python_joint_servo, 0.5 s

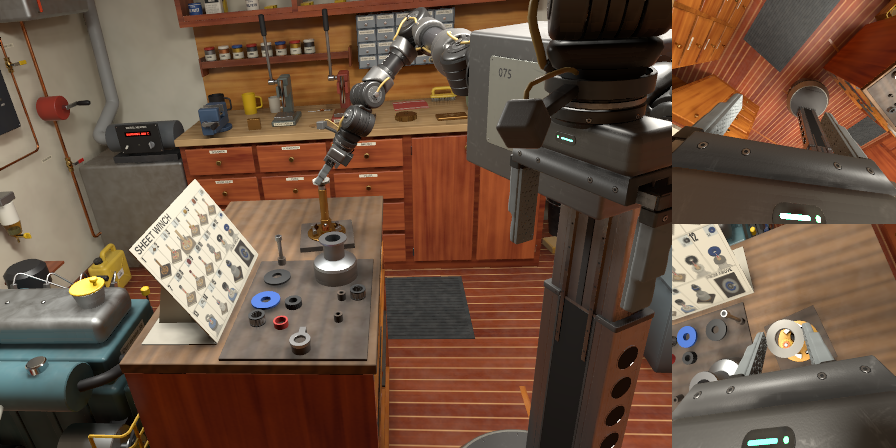R joints 64 111 -105 121 -18 -31 -64, 298 -663 221, 50 -33 -80, -55 -84 0, 50. L joints -23 142 28 100 -73 45 131, 466 428 543, 0 0 -100, 0 -100 0, 110. Torso joints 935. Base. Camera 772 694 771, -31 -84 -44, -92 39 -9
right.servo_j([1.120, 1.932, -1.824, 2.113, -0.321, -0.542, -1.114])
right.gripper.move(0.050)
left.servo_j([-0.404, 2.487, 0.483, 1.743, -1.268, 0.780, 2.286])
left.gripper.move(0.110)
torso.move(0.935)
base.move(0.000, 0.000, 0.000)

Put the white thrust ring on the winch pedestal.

right.servo_j([1.112, 1.923, -1.861, 2.069, -0.274, -0.547, -1.101])
right.gripper.move(0.039)
left.servo_j([-0.404, 2.487, 0.482, 1.742, -1.268, 0.780, 2.285])
